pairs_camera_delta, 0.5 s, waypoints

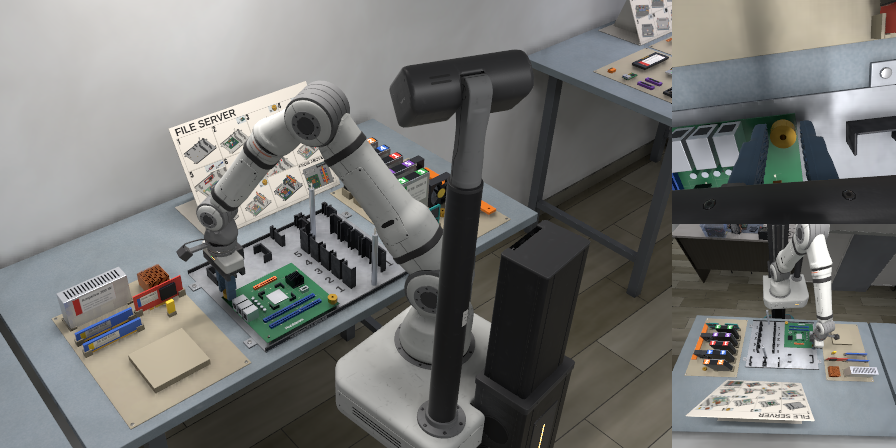R -249 152 1780, 1 81 59, -59 -47 66, 28. Base. Camera 1208, -1 -80 -59

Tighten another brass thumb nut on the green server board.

position x=+0 y=+0 z=+0 rotation rx=-0.5 ry=-50.4 rz=-37.0 | base forward=+0 left=+0 turn_left=+0.0
